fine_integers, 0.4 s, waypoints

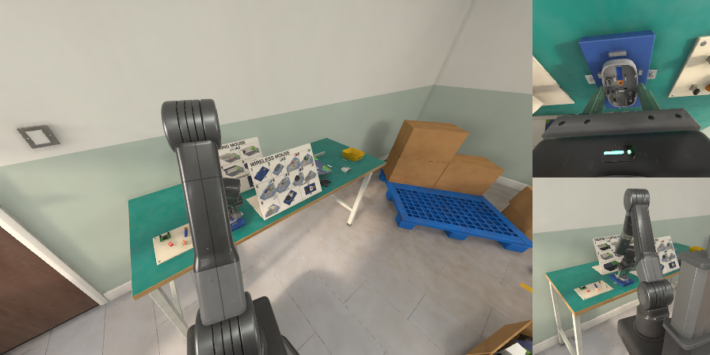R 563 -74 46, 35 8 -93, -24 97 0, 57. Base. Head -20 34. Camera -85 -31 687, 77 -28 -57, -35 -94 0
56286,-7406,4587,-3313,27585,585,5713,0,0,0,-3523,6006

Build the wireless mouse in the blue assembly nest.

56223,-7410,3692,-3371,27522,673,4707,19,-66,0,-3523,6006
